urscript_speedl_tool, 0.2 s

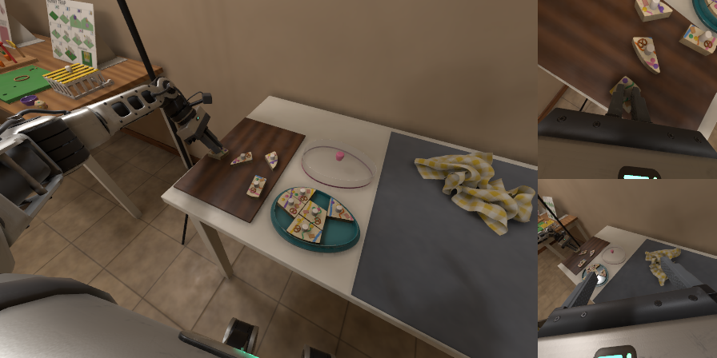R 471 91 78, -25 44 86, 96 0 27, 110. L -165 437 509, 54 84 -5, -9 -1 -100, 14. Base. Head 17 49. Camera 476, 0 76 65, 100 0 0

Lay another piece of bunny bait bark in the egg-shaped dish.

speedl(in_tool([0.000, 0.000, 0.000, 0.00, 0.00, 0.00]), a=5) # right
rq_move(0) # right
speedl(in_tool([0.003, 0.000, -0.003, 0.00, 0.00, 0.00]), a=5) # left
rq_move(232) # left
set_base([0.000, 0.000, 0.00])
set_head([0.00, 0.00])
